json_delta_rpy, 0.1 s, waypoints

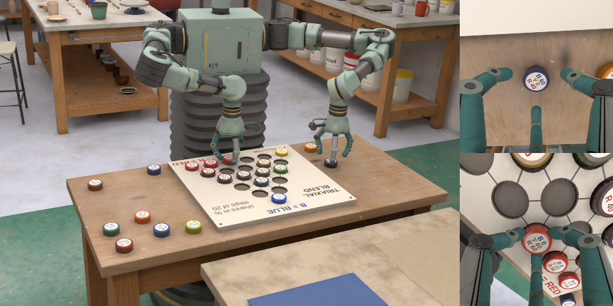R 349 -41 38, 0 0 -100, 59 -81 0, 40, tips 0 -27 146, 25 14 146, -24 14 145. L 406 304 41, 0 0 -100, -81 -58 0, 78, tips 0 47 147, 41 -23 146, -41 -24 147. Base. Camera 2012 -537 853, -87 26 -42, 27 96 4

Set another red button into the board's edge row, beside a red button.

{"right": {"position": {"x": 0.7, "y": 0.1, "z": -4.9}, "rotation": {"roll": 0.1, "pitch": 0.0, "yaw": 0.0}, "grip": 0.18, "thumb": {"thumb_x": 0.0, "thumb_y": 12.5, "thumb_z": -4.5}, "index": {"index_x": -18.3, "index_y": -10.4, "index_z": -7.8}, "middle": {"middle_x": 17.6, "middle_y": -8.5, "middle_z": -7.9}}, "left": {"position": {"x": -0.4, "y": 0.1, "z": -0.4}, "rotation": {"roll": 0.0, "pitch": -0.3, "yaw": -0.9}, "thumb": {"thumb_x": 0.0, "thumb_y": 0.2, "thumb_z": 0.0}, "index": {"index_x": -0.3, "index_y": 0.4, "index_z": 0.2}, "middle": {"middle_x": 1.1, "middle_y": 0.3, "middle_z": 0.0}}, "base": {"forward": 0.3, "left": -0.3, "turn_left": 0.0}}
